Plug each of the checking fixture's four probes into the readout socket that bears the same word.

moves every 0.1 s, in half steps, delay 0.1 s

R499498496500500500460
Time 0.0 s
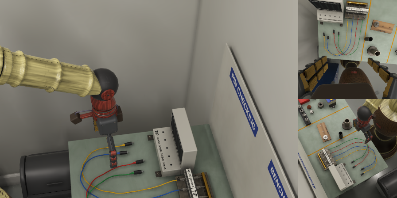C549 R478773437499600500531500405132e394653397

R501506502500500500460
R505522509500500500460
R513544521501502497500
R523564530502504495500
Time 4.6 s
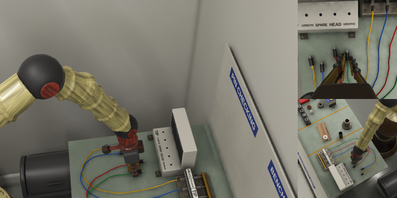C549 R497848463510599502519500402013e440690430

hold
hold
hold
R498476494497498499500
R499456492494494500500
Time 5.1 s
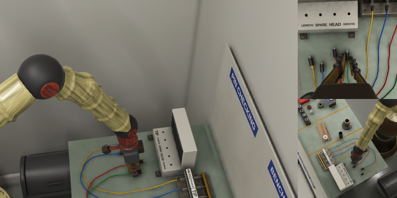C549 R497848463510599502519500402013e439690430

R502446487485486499500
R504450480477478500500
R507454477472474499500
R507456477470472500500
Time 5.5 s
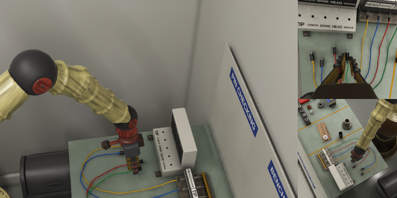C549 R497839460511599493528490405013e436686429

R506460475470472498500
R508462474470472498500
R508464474470472498500
R511466475470474498500
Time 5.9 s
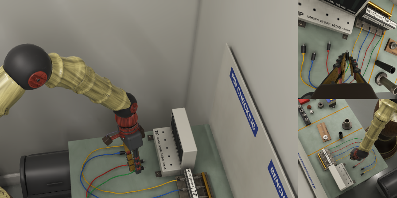C549 R499831456515596475547471416013e433684432

R511468477472474497500
R513470481472472499500
R513472481470472500500
R511474483470474498500
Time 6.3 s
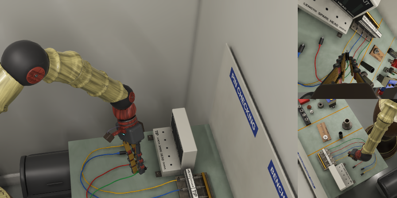C549 R502825451522589460562455435013e431684435

R511478488472474497500
R512480492472472497500
R513480495472472499500
R514482497472474497500
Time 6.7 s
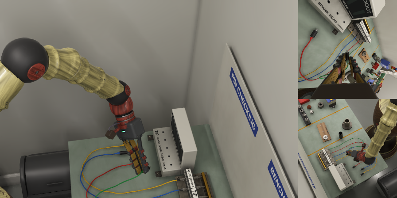C549 R505820449532579447572443460013e430685439

R515482501472474497500
R515484506470472498500
R514486510470472500500
R513490514472472499500
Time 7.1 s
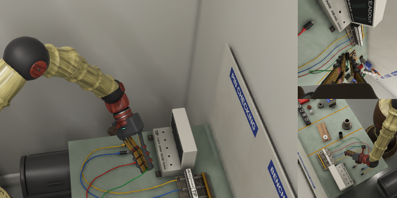C549 R509817450546564439577437491013e429690445

R514490516472472497500
R513492519472472497500
R512492523472474497500
R513494527472474499500
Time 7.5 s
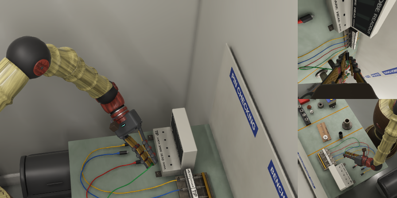C549 R512816454559551437575437520013e428695451

R513496532472472499500
R513498532472472499500
R512500534472472497500
R510500537472472497500
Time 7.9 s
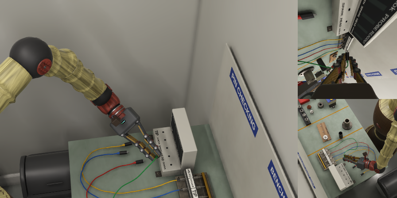C549 R515816461570539440570443544013e428700456

R509502539473472496500
R510502541474472498500
R510504541472472499500
R508506542472472499500
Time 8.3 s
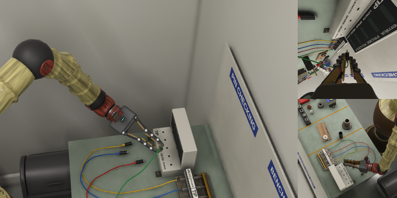C549 R517817470582527449558454568013e427706461

R506508542472472499500
R505508540472472497500
R507510540472472497500
R507512538472472499500
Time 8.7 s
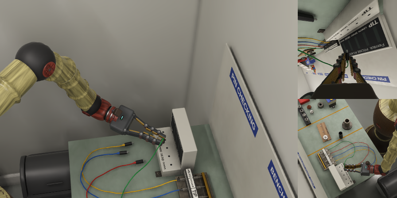C549 R519819479591517462542470586013e427713465

R504512537472472499500
R503516535472472499500
R503524539474474498500
R505530540477476500500
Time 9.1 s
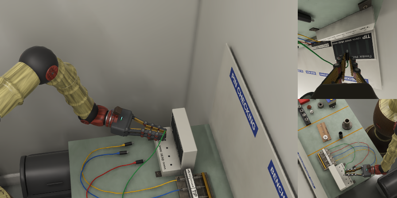C549 R521823489598509480521492597013e428720468

R505536532485484499500
R506536519
R503522508
R500506500
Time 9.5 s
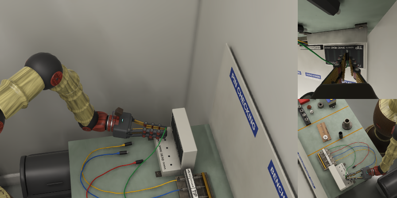C549 R522831495599507488512501599013e430727470

hold
hold
hold
R499502498499500504500
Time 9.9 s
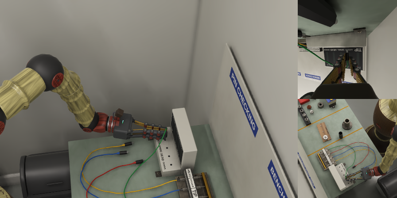C549 R522832495599507488512500599013e430728470

R499506498496500508500
R499508496
R499510496
R499512496
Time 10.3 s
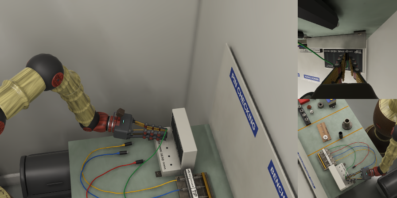C549 R522834495599511488512503599013e430728470

R497510497
R497512499501500502500
R497518499501500504500
R497522499
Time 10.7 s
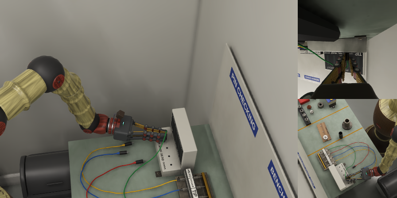C549 R522836495599510488512503599013e431731471

R497528499500498506500
R497526499
hold
R497510497499498504500
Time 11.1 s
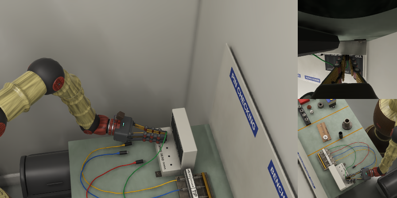C549 R522838495599510487512502599013e431733471

R497500497
R497496497501498502500
R497494497
hold
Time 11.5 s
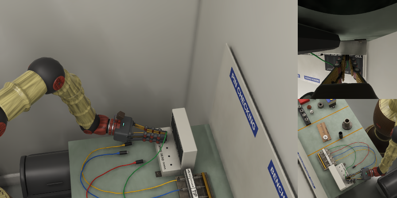C549 R522838495599510488512503599013e431732471

hold
R497494499500500500512
hold
hold
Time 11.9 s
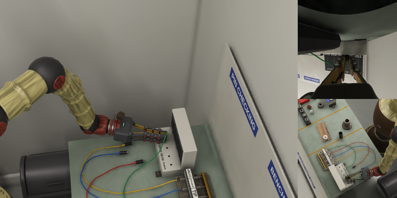C549 R522838495599510488512503599013e431731471

hold
hold
hold
hold
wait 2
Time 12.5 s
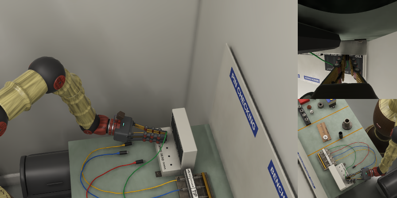C549 R522837495599510488512503599015e431731471

hold
hold
R499496496
R490494497503502501500
R477490500504504501500
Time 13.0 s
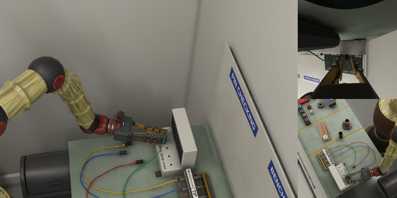C549 R522837495599511488512503599025e431731471

R467486503511510501500
R469484502519518500500
R475484502526526502500
R478486499528528503500
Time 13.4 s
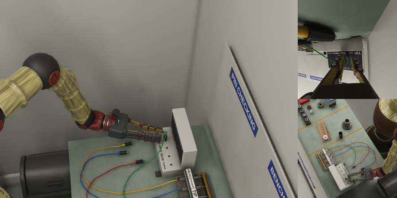C549 R516835496597512480521493597025e425728474

R480482498528528503500
R480482496526526502500
R482480496526526502500
R483482493527528504500
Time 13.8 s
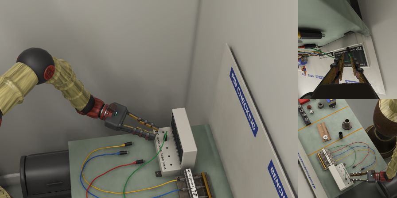C549 R512832496591519464540474588025e422725475

R483480493528528503500
R483480493528528501500
R484480491528528501500
R485482488527526504500
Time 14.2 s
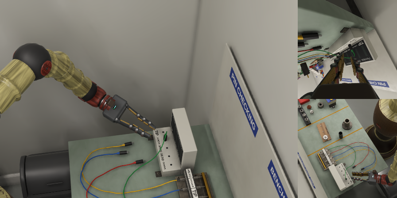C549 R509829495584528453555460574025e421722475

R485482486527526504500
R486482484528528501500
R487480486528528501500
R488482483526528502500
